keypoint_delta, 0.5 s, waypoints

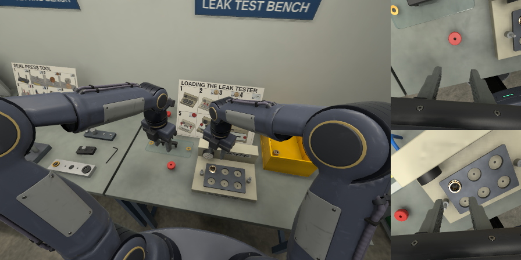R 85 544 376, 0 100 -1, 81 -1 -59, 39. L -122 495 377, 0 100 0, 86 0 -50, 44. Base. Camera 702, 0 73 68, 100 0 0

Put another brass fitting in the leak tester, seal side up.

R618454510486494505487503523 L501500500499500501499500501 B500500500
